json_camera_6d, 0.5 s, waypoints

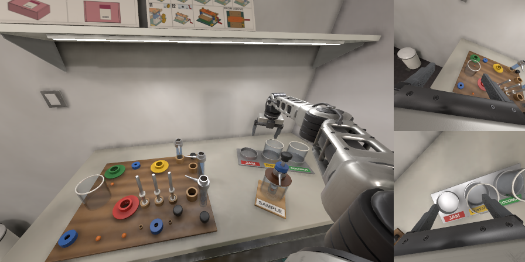R 373 20 725, 5 77 64, 96 14 -25, 103. L -433 123 196, -31 10 94, 93 -19 33, 110. Base. Head -34 29. Camera 1371, 0 -88 -48
{"right": {"position": [0.373, 0.020, 0.725], "rotation": [0.280, -0.622, 0.731, 0.958, 0.139, -0.249], "gripper": 0.103}, "left": {"position": [-0.433, 0.123, 0.196], "rotation": [-0.213, -0.976, 0.033, 0.925, -0.191, 0.328], "gripper": 0.110}, "base": [0.000, 0.000, 0.000], "head": [-0.588, 0.500]}

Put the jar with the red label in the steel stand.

{"right": {"position": [0.371, 0.019, 0.725], "rotation": [0.280, -0.622, 0.731, 0.959, 0.138, -0.249], "gripper": 0.103}, "left": {"position": [-0.434, 0.124, 0.195], "rotation": [-0.214, -0.976, 0.033, 0.925, -0.192, 0.327], "gripper": 0.110}, "base": [0.000, 0.000, 0.171], "head": [-0.589, 0.500]}
